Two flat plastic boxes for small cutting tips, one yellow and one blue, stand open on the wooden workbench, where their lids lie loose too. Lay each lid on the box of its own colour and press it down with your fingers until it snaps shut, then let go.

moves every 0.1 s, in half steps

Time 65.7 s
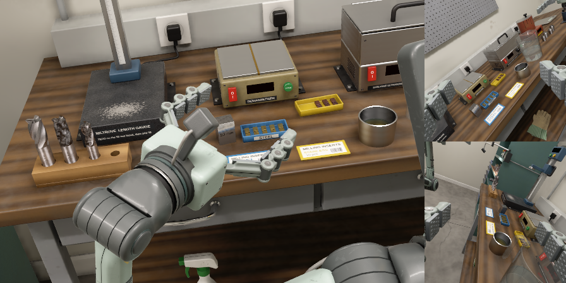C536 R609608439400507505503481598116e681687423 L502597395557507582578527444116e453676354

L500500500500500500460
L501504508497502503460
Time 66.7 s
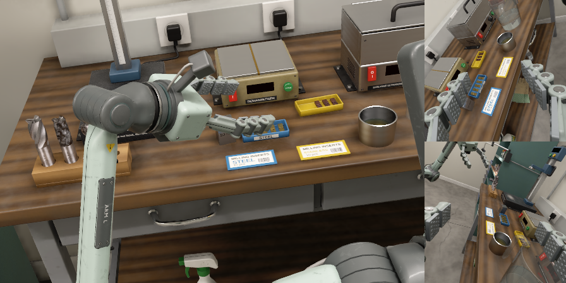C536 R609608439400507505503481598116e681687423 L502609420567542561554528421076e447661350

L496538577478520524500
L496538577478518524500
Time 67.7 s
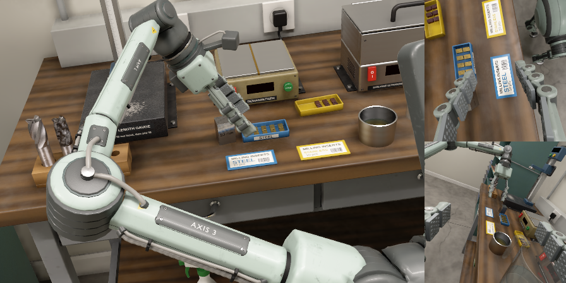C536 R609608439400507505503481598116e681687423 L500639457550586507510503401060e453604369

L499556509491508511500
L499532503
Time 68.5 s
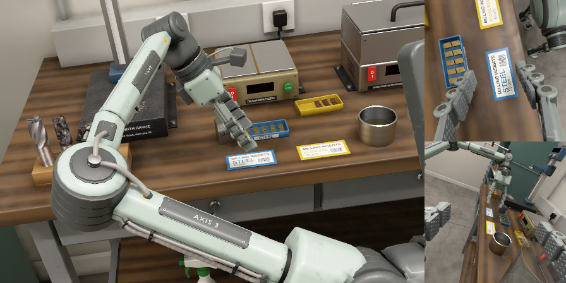C536 R609608439400507505503481598116e681687423 L501647457547588503508500400060e454603372

L508542491
L508548491500498500500
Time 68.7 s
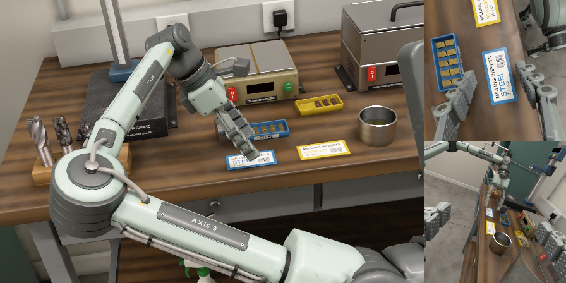C536 R609608439400507505503481598116e681687423 L501652456547588503508500400060e453605371

L504540494
L502526499
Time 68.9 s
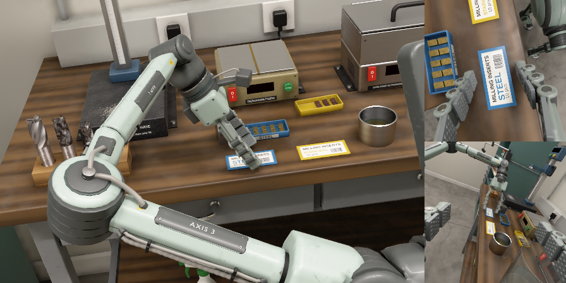C536 R609608439400507505503481598116e681687423 L502656455547588504509500400060e452607371

L500512500
L500504500
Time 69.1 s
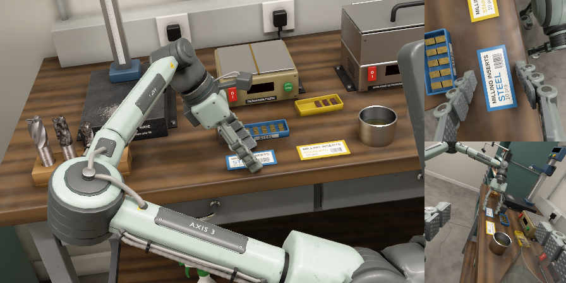C536 R609608439400507505503481598116e681687423 L502657455547588504509500400060e452607371

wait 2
L500500500500500500475
hold
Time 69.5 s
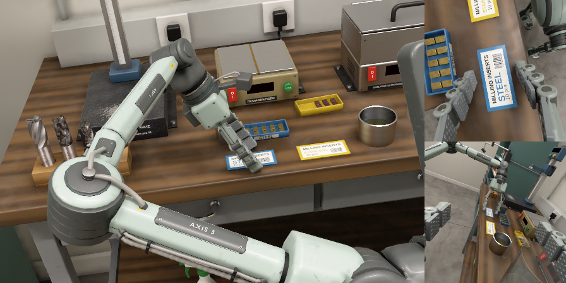C536 R609608439400507505503481598116e681687423 L502657455547588504509500400060e452607371

hold
hold
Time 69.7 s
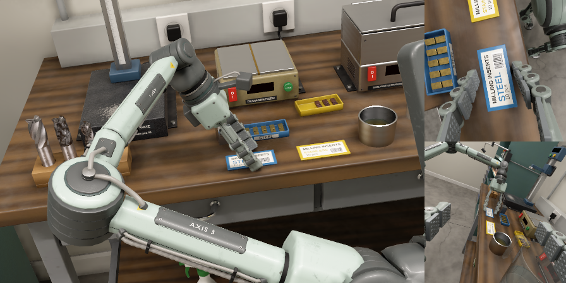C536 R609608439400507505503481598116e681687423 L502657455547588504509500400046e452607371

hold
hold
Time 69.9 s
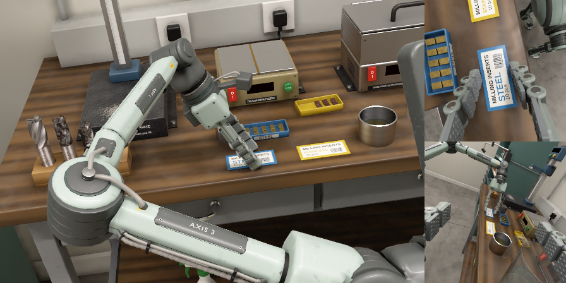C536 R609608439400507505503481598116e681687423 L502657455547588504509500400044e452607371

hold
hold
L500494500
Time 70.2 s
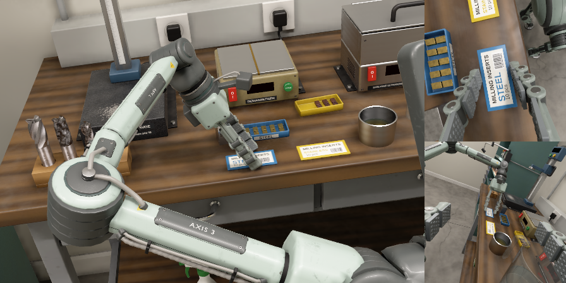C536 R609608439400507505503481598116e681687423 L502657455547588504509500400044e452607371

L500480500
L500460500
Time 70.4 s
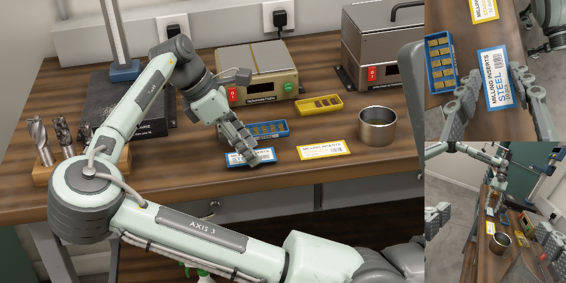C536 R609608439400507505503481598116e681687423 L502654455547588504509500400044e452607371

L500444500
L499438509
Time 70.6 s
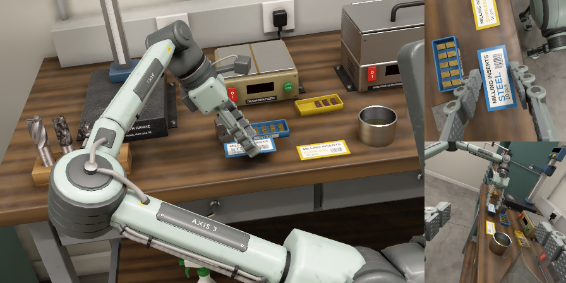C536 R609608439400507505503481598116e681687423 L502647455547588504509500400044e453604371

L497442522500502500500
L497458528e518478528
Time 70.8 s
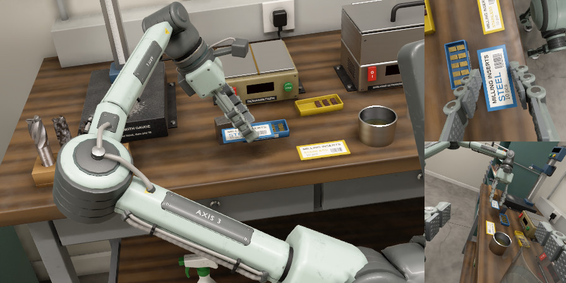C536 R609608439400507505503481598116e681687423 L501643457547588504508500400044e455601373

L496480527
L496496518
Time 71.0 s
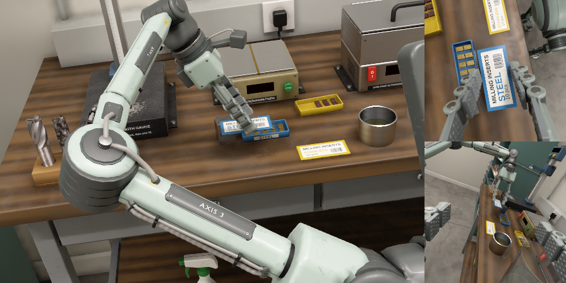C536 R609608439400507505503481598116e681687423 L501640460547588503508499400044e456599376

L499500509
hold
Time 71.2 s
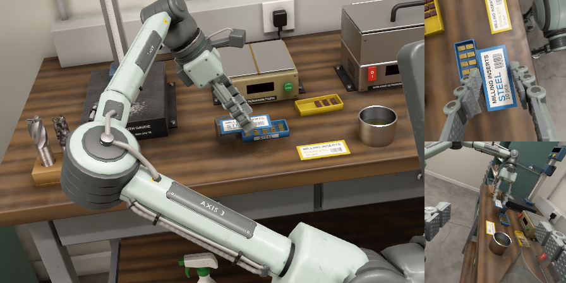C536 R609608439400507505503481598116e681687423 L501640462547588503508500400044e457599377

L500500500
hold
L505500509
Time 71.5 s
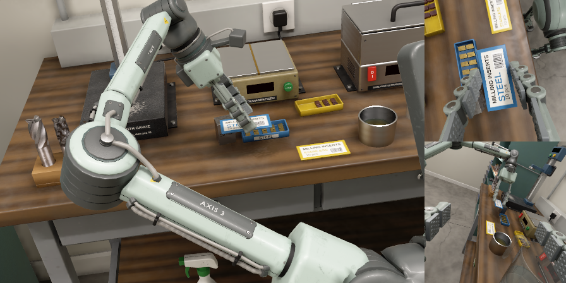C536 R609608439400507505503481598116e681687423 L501640462547588503508500400044e457599377

L515500525
L526502542
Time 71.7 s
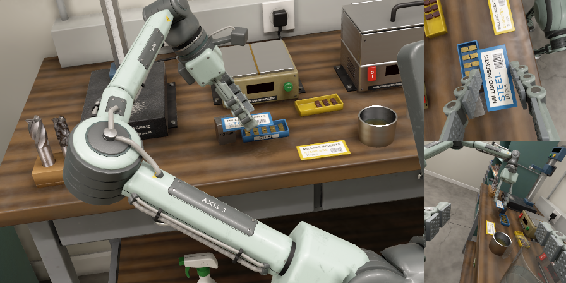C536 R609608439400507505503481598116e681687423 L502640464547588503508500400044e458598379

L537502560
L537514560
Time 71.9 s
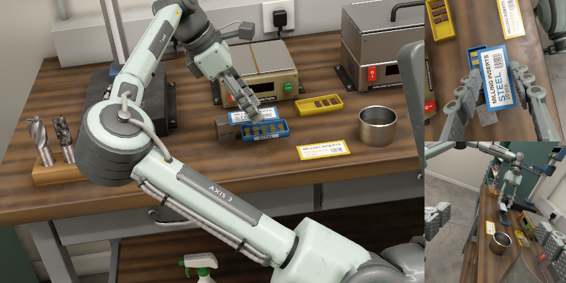C536 R609608439400507505503481598116e681687423 L506640470547588503507499400044e462595385

L528536546502498499500
L515548527
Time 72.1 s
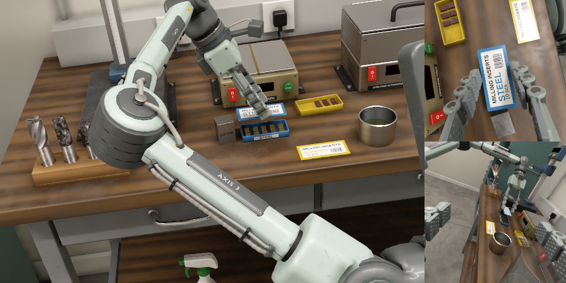C536 R609608439400507505503481598116e681687423 L509644475547588503508499400044e465595390

L506548511
L501540502
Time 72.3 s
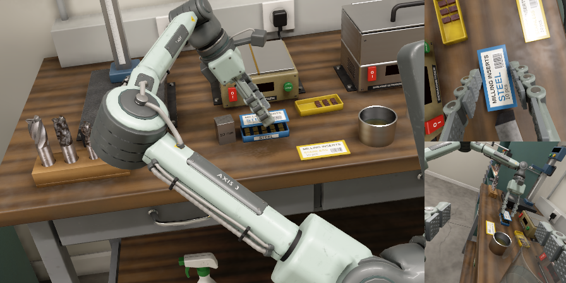C536 R609608439400507505503481598116e681687423 L510649477547588504508500400044e464596391

L497528499
L497516499
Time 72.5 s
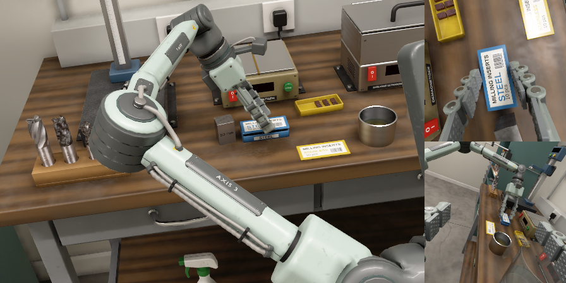C536 R609608439400507505503481598116e681687423 L510652477547588504508500400044e464597391

hold
L500502500
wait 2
L500502500500500500510
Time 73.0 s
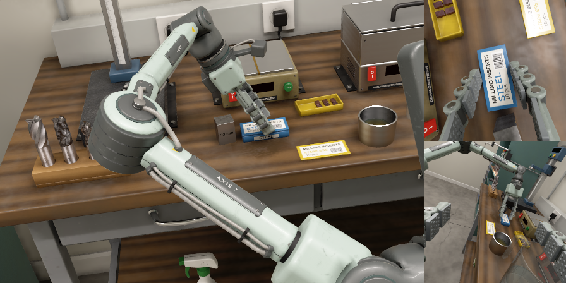C536 R609608439400507505503481598116e681687423 L510653477547588504508500400044e463598391

hold
hold
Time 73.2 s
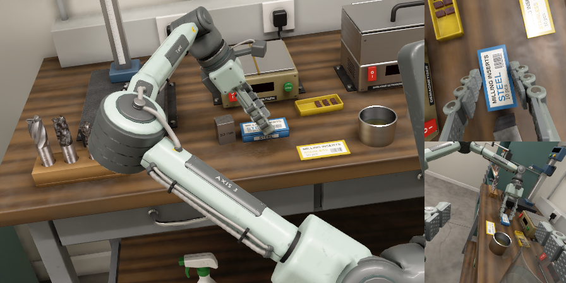C536 R609608439400507505503481598116e681687423 L510653477547588504508500400047e463598391

hold
hold
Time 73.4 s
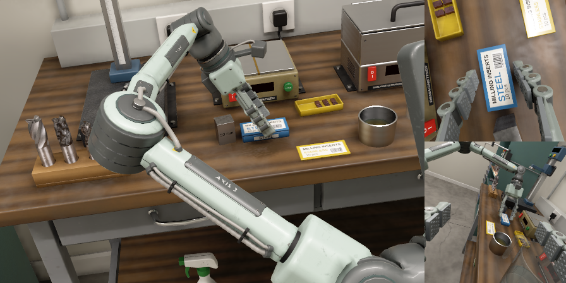C536 R609608439400507505503481598116e681687423 L510653477547588504508500400054e463598391

hold
L500496500
L501488502
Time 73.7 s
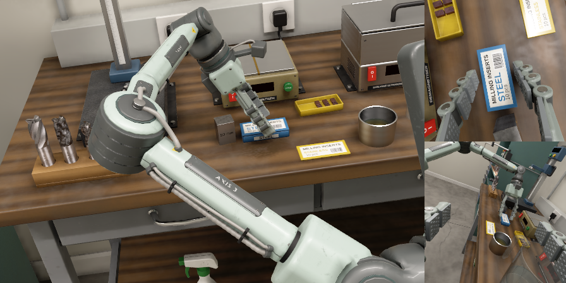C536 R609608439400507505503481598116e681687423 L510653477547588504508500400054e463598391

L503484501
hold
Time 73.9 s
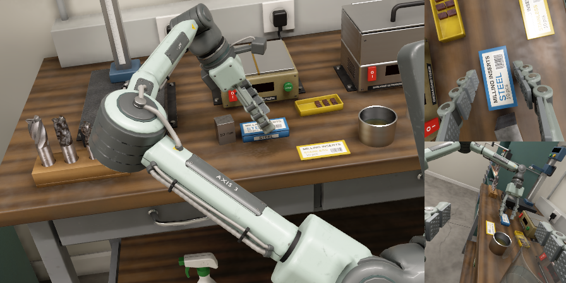C536 R609608439400507505503481598116e681687423 L510651477547588504508500400054e464597391

hold
hold
L500500500500500500464
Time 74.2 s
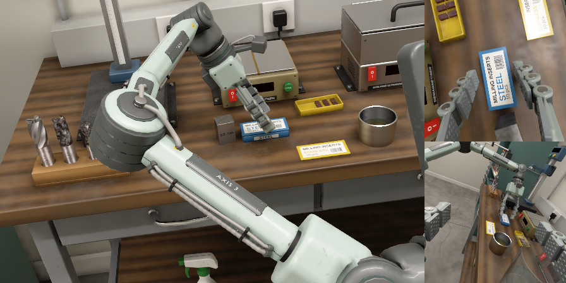C536 R609608439400507505503481598116e681687423 L510651477547588504508500400054e464597391

hold
hold
hold
